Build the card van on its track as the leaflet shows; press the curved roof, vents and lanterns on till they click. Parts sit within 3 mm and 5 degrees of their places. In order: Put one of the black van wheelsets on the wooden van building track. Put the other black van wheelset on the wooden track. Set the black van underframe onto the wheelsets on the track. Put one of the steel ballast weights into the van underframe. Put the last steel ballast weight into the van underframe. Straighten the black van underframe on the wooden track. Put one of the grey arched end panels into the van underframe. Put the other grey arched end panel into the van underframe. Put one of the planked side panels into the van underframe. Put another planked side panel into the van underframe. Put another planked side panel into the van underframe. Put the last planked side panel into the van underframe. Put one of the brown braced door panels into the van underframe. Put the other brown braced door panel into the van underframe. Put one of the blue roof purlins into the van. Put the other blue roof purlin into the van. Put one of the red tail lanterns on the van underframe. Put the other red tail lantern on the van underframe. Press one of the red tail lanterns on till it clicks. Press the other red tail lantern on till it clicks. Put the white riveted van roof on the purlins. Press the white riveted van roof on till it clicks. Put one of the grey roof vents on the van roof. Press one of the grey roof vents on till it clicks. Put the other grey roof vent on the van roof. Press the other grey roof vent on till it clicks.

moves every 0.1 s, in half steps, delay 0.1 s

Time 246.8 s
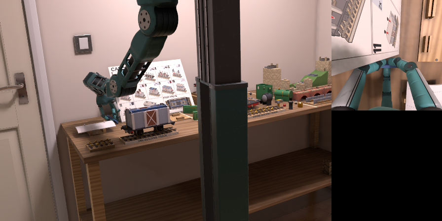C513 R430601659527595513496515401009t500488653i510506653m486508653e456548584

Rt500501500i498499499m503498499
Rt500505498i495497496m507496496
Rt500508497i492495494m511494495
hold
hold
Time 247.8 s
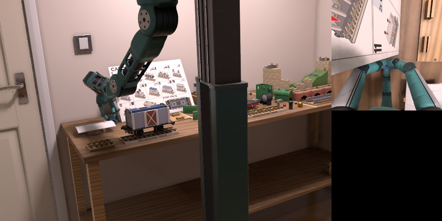C513 R430599659527595513496515401005t500491652i507504652m487508653e456545584

R500454500e500458500
R500448500e500458500
R500450500e500458500
R501458498e500458500
R501456498e500456500
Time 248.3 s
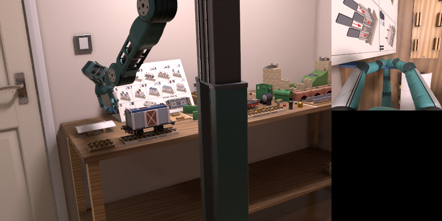C513 R430586659527595513496515401005t500491652i507504652m487508653e456533584

R500454500e500454500
R500454500e498454501
R500456500e500456500
R500460500e500458500
R500458500e500458500
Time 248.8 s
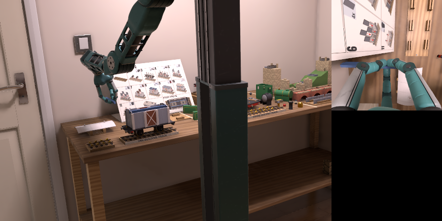C513 R430575659527595513496515401005t500491652i507504652m487508653e456522584

R500456500e500458500
R500458500e500458500
R500460500e500458500
R500460500e500458500
R500458500e500458500
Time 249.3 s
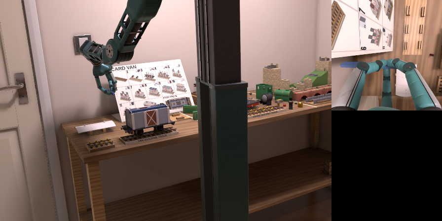C513 R430564659527595513496515401005t500491652i507504652m487508653e456511584

R499458498e500458500
R499458498e500458500
R500460500e500458500
R502462499e500458500
R502468499e500456500
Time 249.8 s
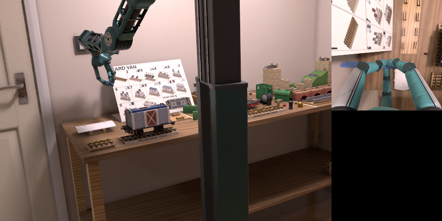C513 R430553659527595513496515401005t500491652i507504652m487508653e456500584

R500478500e500468500
Re500484500
R500496500
hold
hold
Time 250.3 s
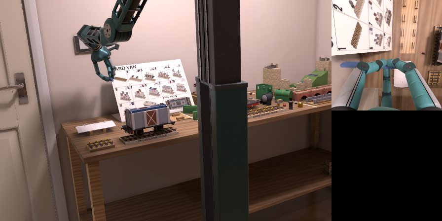C513 R430549659527595513496515401005t500491652i507504652m487508653e456495584

hold
R503518466500502500500
R506540427
R510556397502504499500
R511560385502504501500
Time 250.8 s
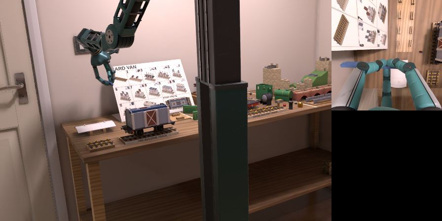C513 R431556647527595513494515401005t500491652i507504652m487508653e460504574

R511566378500504500500
R511568378500504500500
R511568380
R512568382
R510568383498498499500
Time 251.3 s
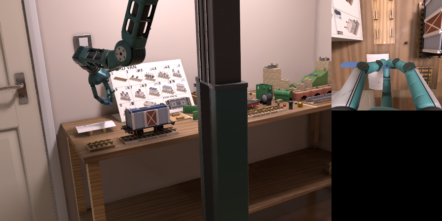C513 R434574615527595514492516402005t500491652i507504652m487508653e472517553

R509572387498496499500
R508584412498496499500
R505594446498496499500
R502584477
R498562494
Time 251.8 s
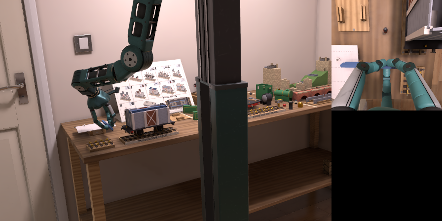C513 R436595596528595514496516401005t500491651i507504652m486508653e475519545

R498534501
hold
hold
R500508500
R501512502498500501500
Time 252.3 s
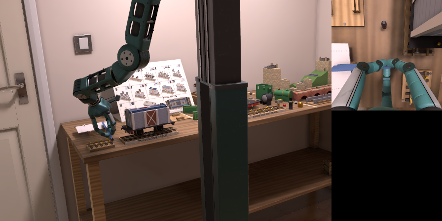C513 R436600596528595514495516401004t500492651i506503651m486508653e473519546

R500514500
hold
R500514500498500501500
hold
hold
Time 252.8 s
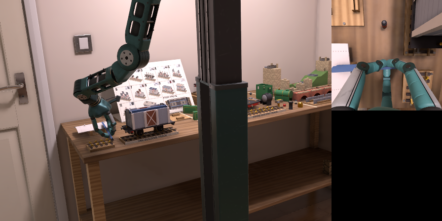C513 R436600596527595513495515401004t500492651i506503651m487508653e473518547

R496502501500500500500
hold
hold
hold
hold
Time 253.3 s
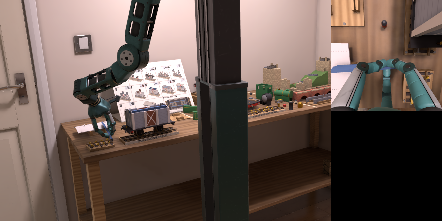C513 R436600596527595514495516401004t500492651i506503651m486508653e473519546

R498500501500500500500
hold
hold
hold
R500500500
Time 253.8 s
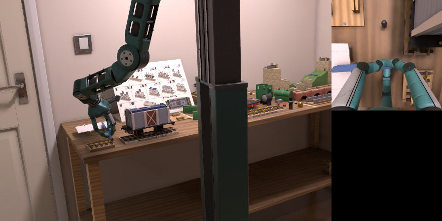C513 R436600596527595514495516401004t500492651i506503651m486508653e473519546

Rt500503498
Rt500502498
Rt500503498i494497497
hold
Rt500501500i497499498m508495496
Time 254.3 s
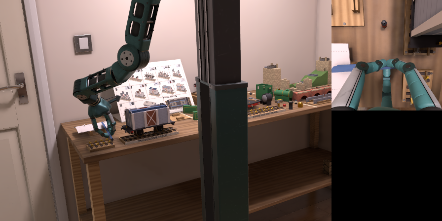C513 R436600596527595514495516401004t500491651i506503651m486508653e473519546

Rt500495501i504502500m503498498
Rt500490501i510506501m499501499
Rt500490502i510506502m498501499
Rt500492502i509505502
Rt500498501i503502501
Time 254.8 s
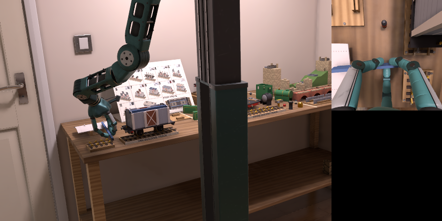C513 R436600596527595514495516401020t500481653i515509652m485509652e473519546

hold
hold
hold
R500490500498500501500t500497500i502501500m497502500
R502478499498502501500
R499470504505520509500i502501500
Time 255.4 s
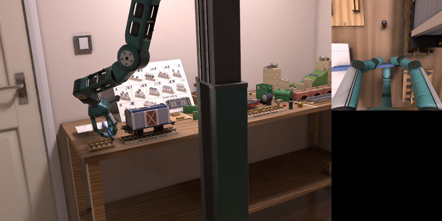C513 R435598596527596513495515401023t500480653i517510653m483510652e474519546

R496470509512540519500
R493476512516554527500
R491482513515560529500
R488486516513564530500
R488486516511564530500
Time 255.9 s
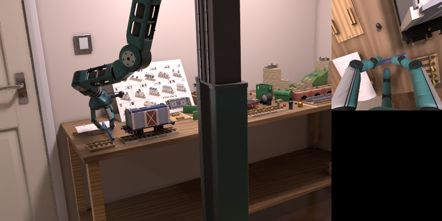C513 R434592599513598515452519414027t500478653i518511653m481511652e474519547

R490488515508564529500
R492490515504562530500
R493504510503550524500
R494516508501534518500
R497516505501518510500
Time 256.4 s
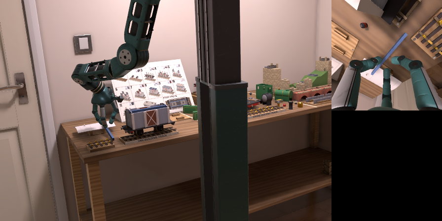C513 R431591602497598518413506452027t500478653i518511653m481511652e472518551

hold
R500500500
hold
hold
hold
R501514498497500505500t500506500i495497500m504498500
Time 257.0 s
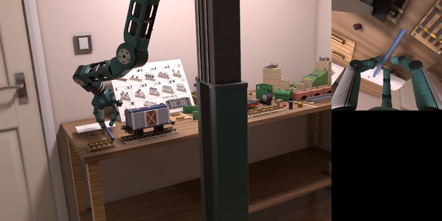C513 R430592603495598519410503456027t500478653i518511653m481511652e472517551

R503526497495498512500
R506528498t500506500i495497500m504498500
R502520499t500506500i495497500m504497500
R500512500t500506500i495497500m504498500
Rt500501499i495497499m504497500
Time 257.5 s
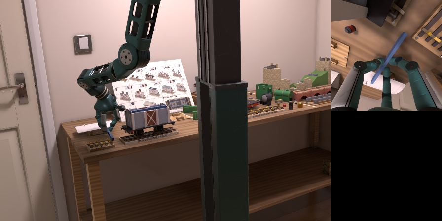C513 R431598602489598517411498455013t500486654i512507653m487508653e473518551

Rt500500499i494496499m505497500
Ri493496499m500500499
hold
R500500500t500503499i496498498m503498499
Rt500507497i493496495m508495497
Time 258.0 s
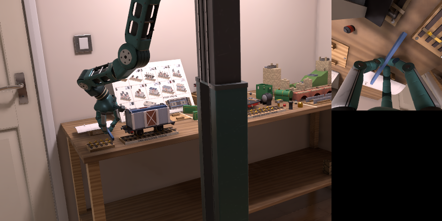C513 R431598602489598516411498455010t500484653i509505654m488507652e473518551

Rt500509496i490494493m510494496
Ri491495494
Rm506497497
Ri493496496
hold
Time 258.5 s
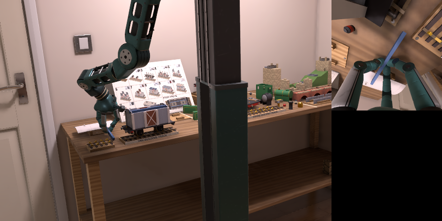C513 R431598602489598517411498455005t500485653i507504652m492504651e473518551

R500488500
R500470500
R502448499499496498500
R504430499499486496500
R506414500498468492500i494495496
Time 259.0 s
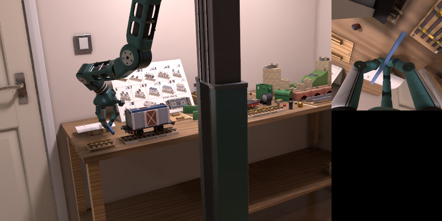C513 R431588602490598516413499451005t500485653i507504652m492504651e476519549

R509402504497444488500i494495496m505496497
R514400504496430485500i494495496m505496497
R516412504495424483500i494495496m505496497
R516436504494422485500i495494496m505496497
R516464504492420488500i495494496m505496497
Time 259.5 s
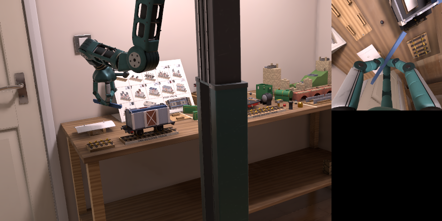C513 R435565603495600506456504411005t500485653i507504652m492504651e482521546

R514482504493426490500t500509496i495494496m505496497
R512490505493436491500i495494497m505496497
R509492504495454495500i495494497m505496497
R504496501498478499500i495494496m505496497
Ri495494496m504496497
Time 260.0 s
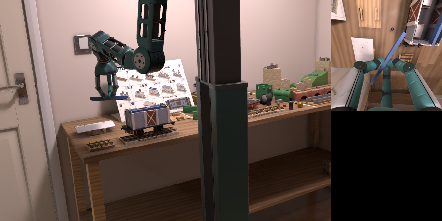C513 R437562603500600500502500400005t500485653i507504653m492504651e486522545

Ri495494496m504496497
Ri495494496m504496497
Ri496494497m504496498 B496500500
Ri496494497m504496498 B486500500
R502500501i496494497m504496498 B471500500
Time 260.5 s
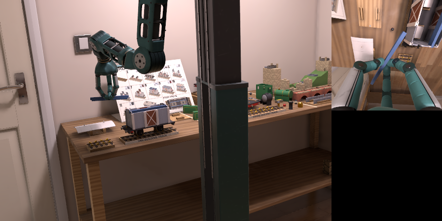C513 R439562604500600500502500400005t500485653i507504652m492505651e489522545

Ri496494496m504496497 B457500501
Ri496494496m504496497 B447500502
Ri496494496m504496497 B441500502
Rt500510495i495494497m504496497 B439500501
Ri495494497m504496497 B443500501
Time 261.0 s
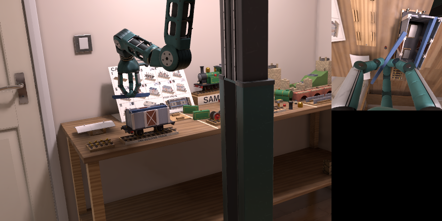C513 R467562609499600500502500400005t500485653i507504652m492504651e515522550

Ri495494497m504496497 B452500501
Ri495494497m504496498 B464500500
Ri495494497m504496498 B478500500
Ri495494497m504495498
Ri495494496m504495497
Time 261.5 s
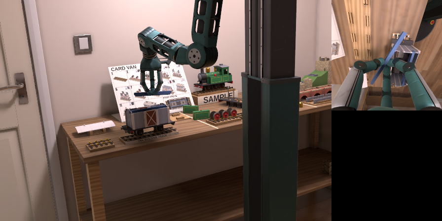C513 R483562612499600500502500400005t500485653i507504653m492505652e532522554

Ri495494496m504495497
Ri495494496m504495497
Ri495494497m504495498
Ri495494497m504495498
Ri495494497m504495497
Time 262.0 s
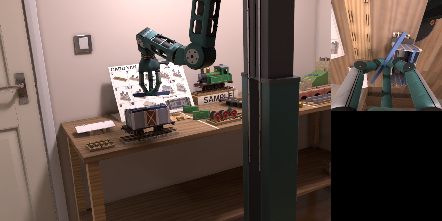C513 R482562612500600500502500400005t500485653i507504653m492504652e531522554

Ri495494497m504495497
Ri495494497m504495497
Ri495494496m504495497
R499500498500498500500i495494496m504495497
R491504469505478503500i495494496m504495497
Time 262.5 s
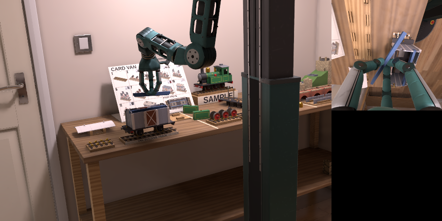C513 R482562612500600500503500400005t500485653i507504653m492504652e531522553

R478510431510452507500i495494497m504495497
R472522416514444506500i495494497m504495497
R475530426514450504500i495494497m504495497
R483524455507468504500i495494496m504495497
R493512483501486504500i495494496m504495497
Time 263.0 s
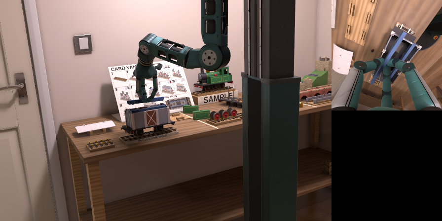C513 R476567596494599509541511409005t500485653i507504653m492504652e544523544

Ri495494496m504495497
Ri495494497m504495497
Ri495494497m504495497
Ri495494497m504495497
Ri495494496m504495497
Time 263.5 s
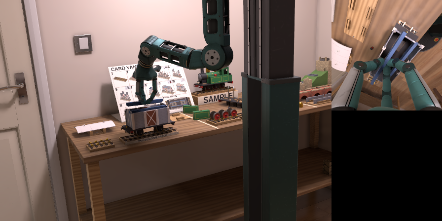C513 R476568596493599508542511410005t500485653i507504653m492504652e544523543

R500498500i495494496m504495497
Rt501509496i495494496m503495497
Rt501509496i495494497m503495497
Rt501509496i495494497m503495497
Ri495494496m504494497
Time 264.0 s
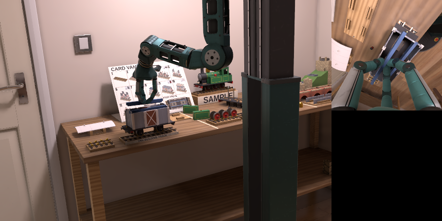C513 R476567596493599508542510410005t500485653i507504653m492505651e544523543

R500500500499500498500i495494496m503494497
R501504502498500499500i495494496m503494497
R499508502495500497500t501509496i496494497m503494498
R499510502t501509496i496494497m503494498
R500508500t501509496i496494497m503494498
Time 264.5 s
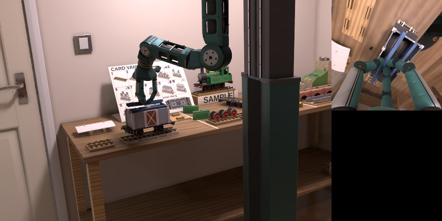C513 R476569596495600506542508410005t500485653i507504653m492505652e543523544

R503504497t501509496i495494497m503494497
R503502495t501509496i495494497m503494497
R501504498t501509496i495494497m503494497
R500506500i495494496m503494497
R499506502500502500500i495494496m503494497
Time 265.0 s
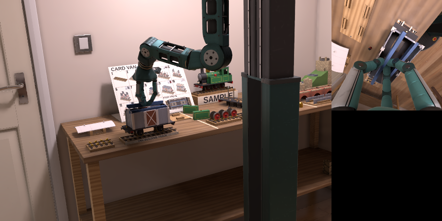C513 R476570596494600506542508410005t500485653i507504653m492504651e543523544

R499504502i495494496m503494497
R499506502i496494496m503494497
R500506500i496494496m503494497
R501504498500498500500i496494497m503494498
R501502496500496500500i496494497m503494498
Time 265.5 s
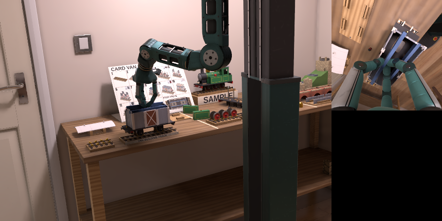C513 R476571596495600506542508409005t500485653i507504652m492504651e543523544

R501502498i496494497m503494497
R500504500501498498500i495494497m503494497
Ri495494497m503494497
Ri495494497m503494498
Ri495494497m503494498
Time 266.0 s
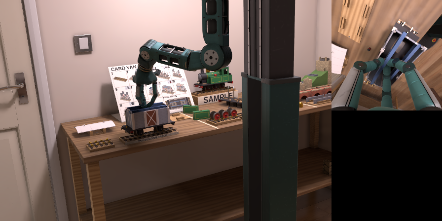C513 R476572596496600507543508410005t500485653i507504653m492504651e543523544

Ri496494496m503494497
R500500500500502500500i495494497m503494497
R498504501501502496500i496494497m503494497
R496506499502502493500i496494497m503494497
R493504498i496494496m503494497
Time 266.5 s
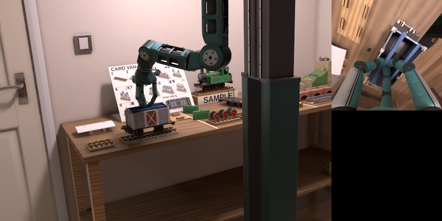C513 R476573596498600507542507410005t500485653i507504653m492504651e542523545

R495502497i495494496m503494497
R500504500499500504500i496494497m503494498
R502504501i496494497m503494497
R502502499499500504500i496494497m503494497
Ri495494497m503494497
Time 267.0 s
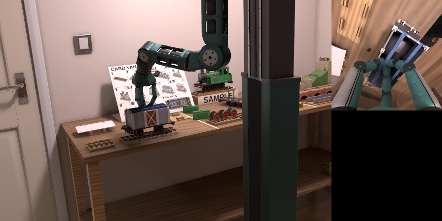C513 R475573595496600507542508410005t500485653i507504652m492504651e543523544

Ri495494497m503494498
Ri496494497m503494498
Ri496494496m503494497
Ri496494497m503494497
R501502502i496494497m503494497
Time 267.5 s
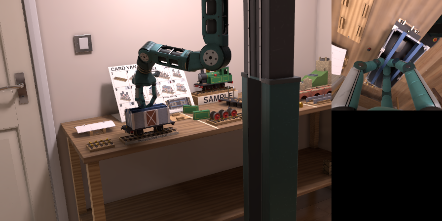C513 R475574595496600507542508410005t500485653i507504652m492504651e543523544

Ri496494497m503494497
Ri496494497m503494497
R500502500i496494497m503494498
Ri496494497m503494498
Rt501508496i496495497m502495497
Rt500503499i498498499m501498499
Rt500499500i501500500m499500500
R500500500t500499500i501501500
Rt500498500i502501500m498501500
Rt500498500i502501500m498501500
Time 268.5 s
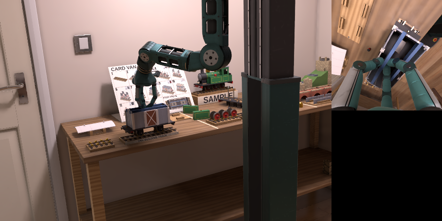C513 R475574596496600507542508410008t500483653i508505652m491505651e543523544

Rt500496499i505503500m495503500
Rt500494499i508505500m492504501
hold
Rt500495500
hold
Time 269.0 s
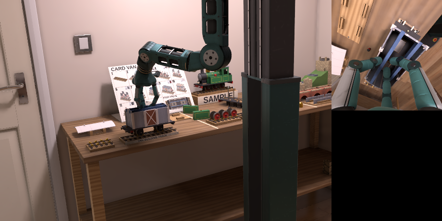C513 R475574595496600507542508410024t500478652i516509652m484509652e543523544

hold
Rt500499501
R500498500
R500496500t500500501
R500492500
R500488500
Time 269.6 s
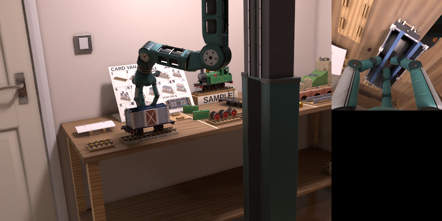C513 R475573595496600507542508410025t500477652i517510652m483510652e543523544

R500478500t500500501
R500468500t500501500
R500474500t500503500
hold
hold
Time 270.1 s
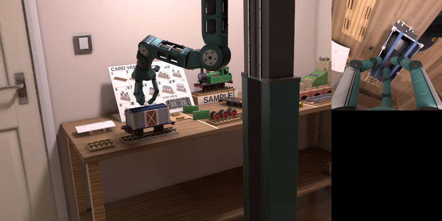C513 R476567595496600507542508410024t500479653i517510652m483510652e542523544

hold
R490480509494508500500
R477466521487518499500
R451484541474536497500
R434520559463550494500
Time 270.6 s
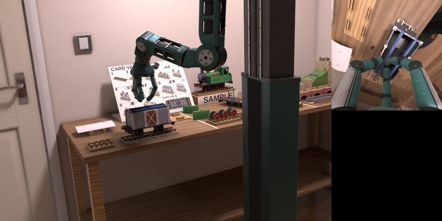C513 R472563598496600501534502406023t500480653i517510652m483510652e532522551

R435552558464550491500
R447574548471542492500
R464590533477530494500
R477600521486520496500
R488598510493512498500
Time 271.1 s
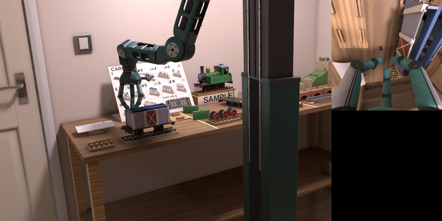C513 R458580610498597474497474404023t500480653i517510652m483510652e510513569

R497580503
R500554500
R501526498502500499500
hold
hold
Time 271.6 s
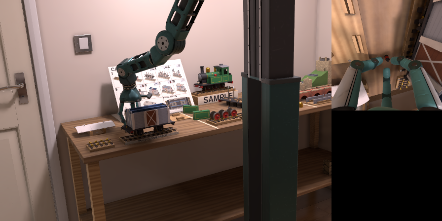C513 R457595611498596472493472404023t500480653i517510652m483510652e505510572

hold
R500500500
R500508500
R500522500
R500530500
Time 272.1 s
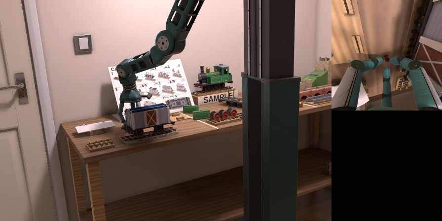C513 R457596610498596472493472404023t500480653i517510652m483510652e505509573

R500528500
R500518500
R500508500
hold
hold
